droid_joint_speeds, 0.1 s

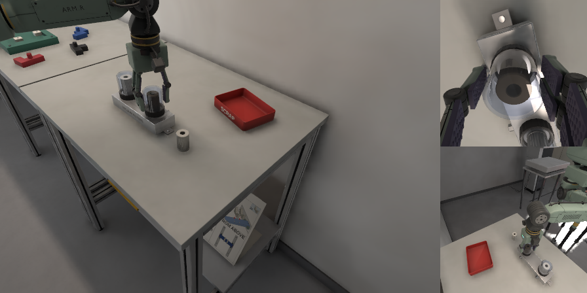R joints -80 107 87 85 -107 -94 -100, 682 324 931, 0 0 -100, -100 -5 0, 58. Torso joints 613. Base. Camera 534 -311 1326, 37 65 -66, 89 -46 5

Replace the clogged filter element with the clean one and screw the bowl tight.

[0.01, -0.04, -0.09, -0.02, 0.05, -0.09, 2.07, 0.52, -0.012, 0.000, 0.000, 0.00]
